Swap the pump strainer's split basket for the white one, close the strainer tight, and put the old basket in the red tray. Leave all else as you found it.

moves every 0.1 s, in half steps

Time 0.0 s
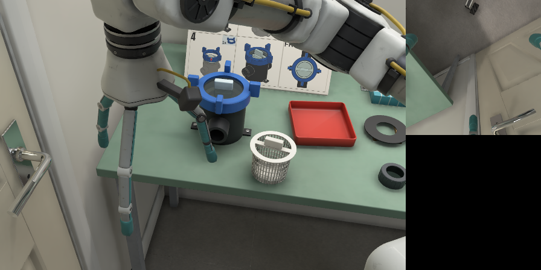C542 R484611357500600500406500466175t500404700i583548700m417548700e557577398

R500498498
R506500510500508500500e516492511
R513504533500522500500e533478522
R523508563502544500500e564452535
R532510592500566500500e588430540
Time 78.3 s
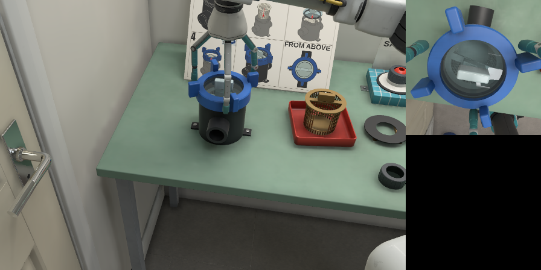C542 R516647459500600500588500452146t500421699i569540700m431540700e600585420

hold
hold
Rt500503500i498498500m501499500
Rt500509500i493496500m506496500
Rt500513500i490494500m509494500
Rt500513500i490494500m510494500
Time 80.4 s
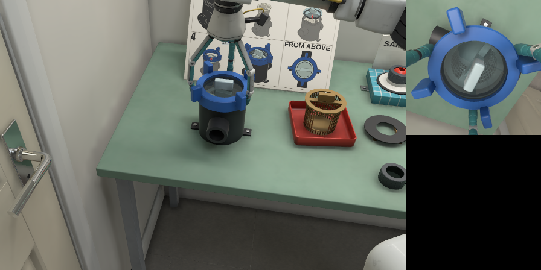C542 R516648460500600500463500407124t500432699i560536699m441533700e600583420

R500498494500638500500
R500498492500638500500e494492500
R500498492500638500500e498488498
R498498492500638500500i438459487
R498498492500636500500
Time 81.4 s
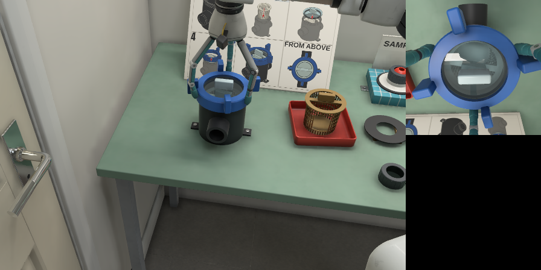C542 R517648460500600500432500573124t500433699i561536699m442535700e600578419

R496498496500638500500e496490496
R496498496500636500500
R496498496500636500500e492484496
R496498496500636500500
R496498498500636500500
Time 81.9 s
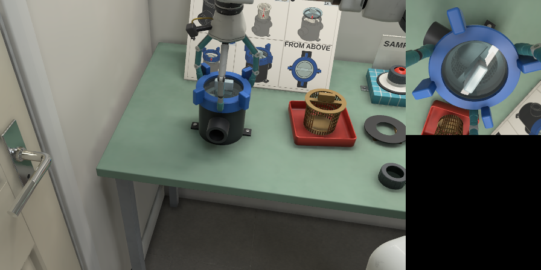C542 R517648459500600500526500597124t500433699i561536699m442535700e600575418

R496498498500636500500e490488496
R498498498500636500500
R498498498500634500500e492482494
R500498498500618500500
R500498500500598500500
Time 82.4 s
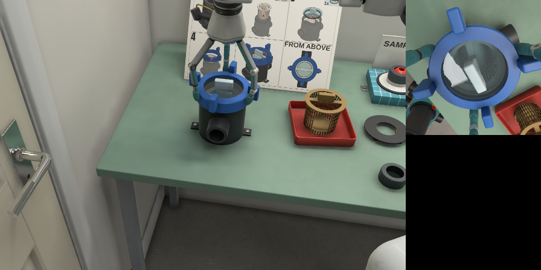C542 R516648459500600500594500533124t500433699i561536699m442535700e599571417

R500498498500562500500
R500498498500532500500
hold
hold
hold
Rt500539497i452469494m547473494
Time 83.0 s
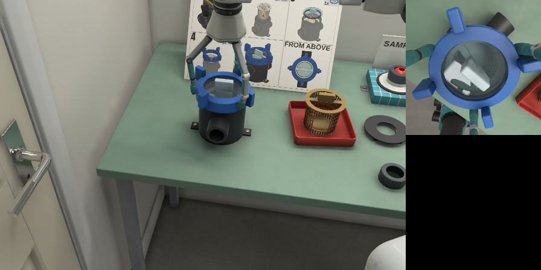C542 R516648459500600500600500506125t500432699i561536699m442535700e599571417

R502496498t500513501i483489501m516491501
R502494498t500499500i501500500m499500500
Rt500499500i501501500m499501500
R500492498t500499500i501501500m499501500
R500488498t500499500i501501500m499501500
R498472498t500495500i504503500m496503500
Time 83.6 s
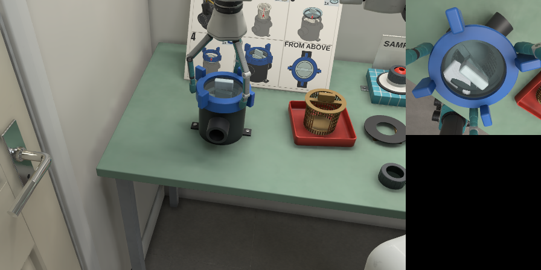C542 R517647459500600500600500506132t500428699i564537699m439536700e599570417

R498454496t500490501i508504500m491505500
R498438496i505503500m493504500
R498436496500492500500t500497501i501501500m497501500e490476490
R498452496500456500500e494488494
R498472496500414500500t500502500e494504500
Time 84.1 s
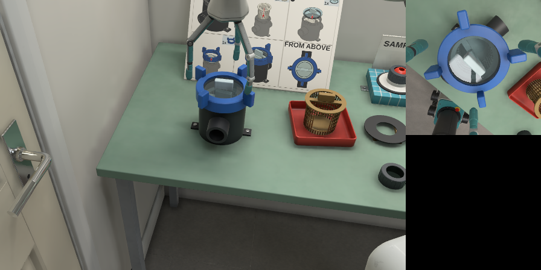C542 R516636459500600500598500519146t500420700i569540699m432540700e598566415

R500490498500382500500e496518506
R500496498500370500500e498518506
R500498498500366500500
R498498496500364500500
R498498498500364500500e494522506
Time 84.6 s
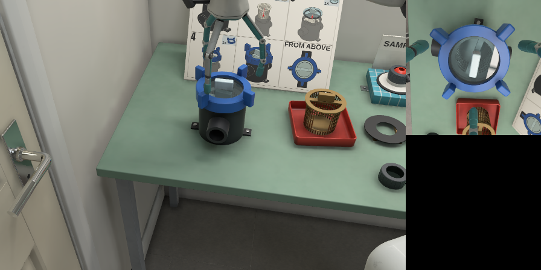C542 R516636459500600500540500592146t500421700i568540699m432540700e598569417

R500498498500366500500
R500498496502366500500
R498500496502370500500e500516504
R498502496500396500500
R498506498500428500500
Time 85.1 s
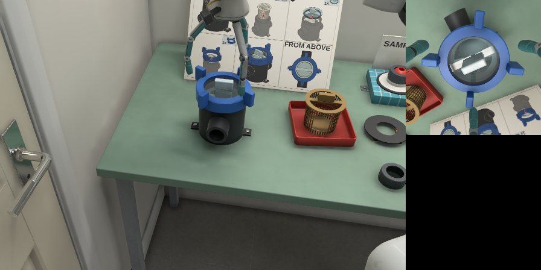C542 R516636459500600500453500588146t500421700i568540699m432540700e599572418

R498526496500462500500
R500548498
R500558498
R498554498
R498538496
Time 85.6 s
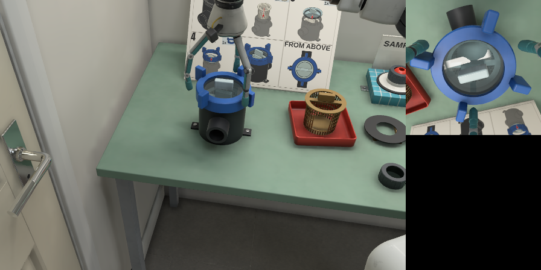C542 R516646459500600500443500582146t500421700i568540699m432540700e600578419

R500522496
hold
R500502498
hold
hold
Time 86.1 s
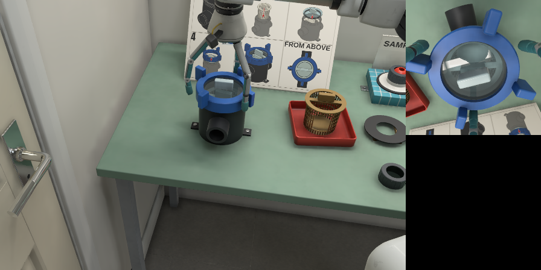C542 R516649459500600500443500582146t500421700i568540699m432540700e600579419

hold
Rt500502500i498498500m501499500
Rt500508500i493495500m506496500
Rt500511500i490493500m509494500
Rt500511500i489494500m509495500
Rt500511500i499500500m510495500
Rt500516501i478487501m521488501
Rt500535499i454473496m544474497
Rt500550494i434462487m563463488
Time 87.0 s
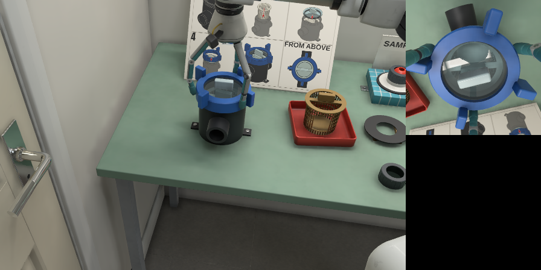C542 R517649459500600500443500582125t500432699i561534699m440534700e600580420

R498498496500504498500
R498498498500522500500
R496496498500546500500t500548495m563464488e492494498
R498496498500572500500
R498498498500588498500
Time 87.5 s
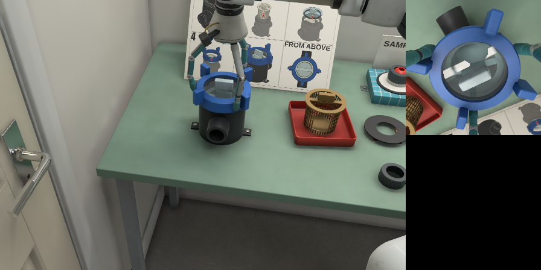C542 R517649459500600500468500595124t500433699i560535699m440535700e601579419

R498498498500596498500
R498498498500598500500e492490498
R498498498500598500500
R498496498500596500500
R498496498498580500500
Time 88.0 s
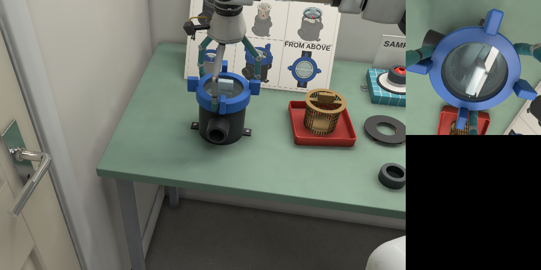C542 R516649459500600501538500593124t500433699i560535699m440535700e600576419

R500496498498562500500
R500496498500548500500i435463487m564465488
R500496498500544500500e496494498
R500496498500542500500
R500496498498542500500
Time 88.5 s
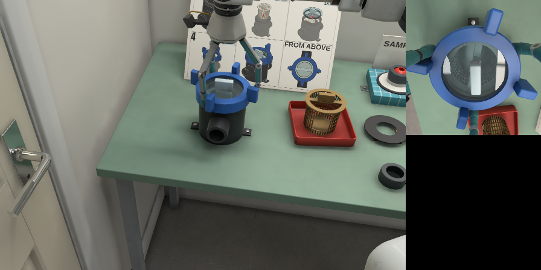C542 R516649459500600501568500573124t500433699i561534699m441536700e600575418

R500496498500540500500i435465487
R500496498500542500500
R500496498500542500500
R502496498500542500500
R502496498500542500500i433468487m561462488e496494498
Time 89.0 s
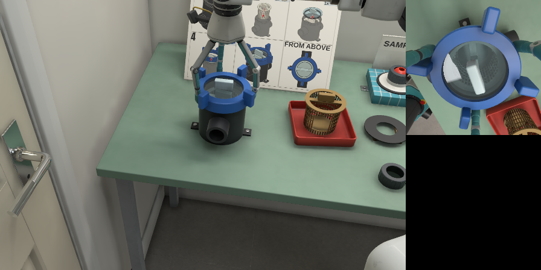C542 R516649459500600500586499551124t500433699i564531699m444538700e599575418

R500496500500542500500i431471487m559460488
R500496500500538500500i429473487m556458488
R500498496500490500500i427477487m554454488
Ri426480487m552450488
Ri426480487
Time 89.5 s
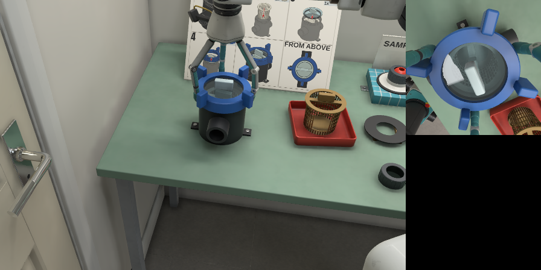C542 R516649460500600501587500549124t500434699i560534699m439537700e599574418

R502498492t501547495i430474486m559456488
hold
Rt500526500i462484498m535475499
R504496490t500502500i496499500m503498500
Rt500499500i500501500m499500500
R502494492t500499500i500502500m498500500
Rt500499500i500502500m497500500
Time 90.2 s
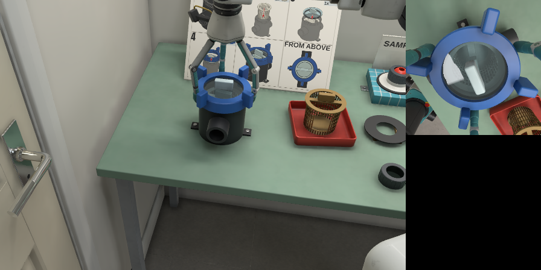C542 R516649459500600500588500548130t500431699i564535699m438537700e600574418

R500494494t500499500m497501500
R500486494500500500500t500491500i504504500m493504500
R500466496t500485501i510507501m489506500
R500438494t500488501i510507501m492504500
R502412492t500497500i503502500m498500499
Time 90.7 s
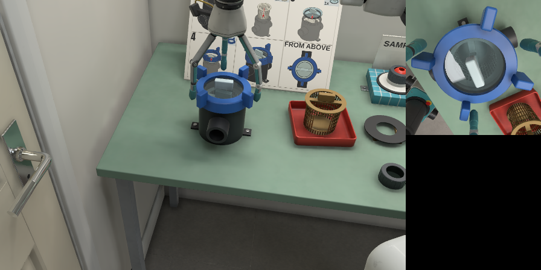C542 R517644459500600500588500548156t500416700i573543700m427543700e600572418

R511398476i498499500m502498500
R530396455e533444489
R547402434i499499500e561440489
R558410421
R558424421
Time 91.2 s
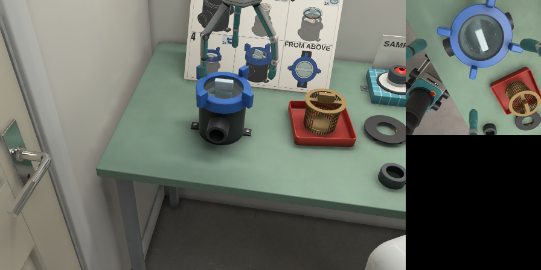C542 R523623450500600501588500548152t500418699i571541700m429541700e609560415

R547440434
R532458453
R517478473
hold
hold
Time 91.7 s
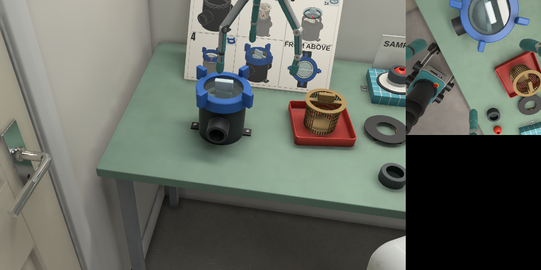C542 R530615441500600500588500548152t500418699i571541700m429541700e618556414

hold
hold
hold
hold
hold
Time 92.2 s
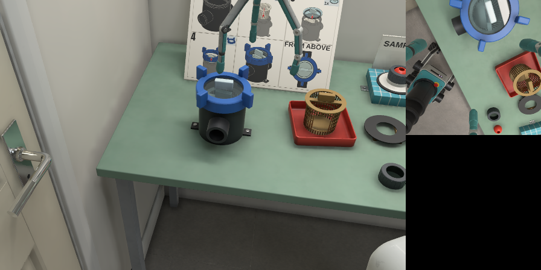C542 R530615441500600500588500548152t500418699i571541700m429541700e617556414

hold
hold
hold
hold
hold
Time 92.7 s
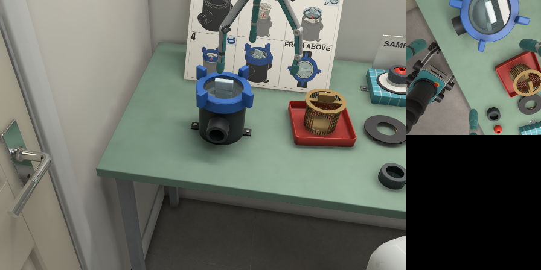C542 R530615441500600500588500548152t500418699i571541700m429541700e617556414

done
